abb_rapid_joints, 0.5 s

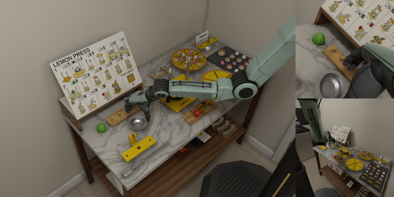R joints -46 20 72 -21 -62 38, 549 416 89, -2 -1 -100, 97 23 -2, 99, tips 19 -3 148, 31 116 150, 8 115 150, -13 48 80. Torso joints 784. Base. Camera -173 969 1116, 54 -46 -71, -66 -75 -1
MoveAbsJ [-46.1,19.7,71.8,-21.5,-61.9,38.2], vmax, fine, tool0;
g_MoveTo 99.4;
Set_thumb [19.0,-3.0,148.3];
Set_index [31.0,115.6,150.0];
Set_middle [8.0,115.3,149.7];
Set_ring [-13.4,48.3,79.7];
Set_torso [784.4];
Set_base [0.0,0.0,0.0];

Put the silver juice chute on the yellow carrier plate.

MoveAbsJ [-46.6,20.1,68.2,-23.1,-58.1,40.6], vmax, fine, tool0;
g_MoveTo 112.5;
Set_thumb [19.1,-9.5,148.4];
Set_index [31.0,122.4,150.0];
Set_middle [8.0,122.1,149.7];
Set_ring [-13.4,48.4,80.1];
